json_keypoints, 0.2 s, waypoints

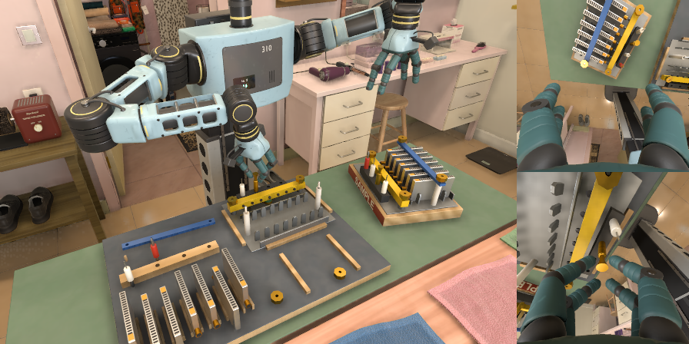R 315 -117 99, -11 27 -96, -94 -34 1, 17, tips 19 -17 130, 19 16 131, -19 12 129, -19 -11 129. L 407 246 292, 0 0 -100, 0 -100 0, 112, tips 19 66 131, 19 -66 131, -19 -66 131, -19 66 131. Base. Camera 964 -510 607, -71 43 -56, 53 85 -3
{"right": {"points": [328.3, -149.7, 214.1, 332.7, -110.9, 99.2, 297.9, -123.4, 99.5], "thumb": [18.9, -17.1, 130.4], "index": [18.6, 16.1, 131.2], "middle": [-18.6, 11.5, 128.9], "ring": [-18.6, -10.8, 128.9]}, "left": {"points": [406.9, 245.7, 411.7, 406.7, 179.9, 291.6, 406.6, 311.6, 291.7], "thumb": [18.6, 66.1, 131.0], "index": [18.6, -66.1, 131.0], "middle": [-18.6, -66.1, 131.0], "ring": [-18.6, 66.1, 131.0]}, "base": [0.0, 0.0, 0.000]}

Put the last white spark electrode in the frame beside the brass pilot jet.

{"right": {"points": [337.8, -188.0, 280.8, 345.6, -147.8, 166.0, 305.9, -162.2, 166.1], "thumb": [18.9, -19.2, 131.4], "index": [18.6, 19.0, 131.2], "middle": [-18.6, 18.7, 131.4], "ring": [-18.6, -19.1, 131.4]}, "left": {"points": [406.7, 245.4, 411.7, 406.6, 179.7, 291.7, 406.5, 311.4, 291.8]}, "base": [-0.3, 0.3, 0.000]}
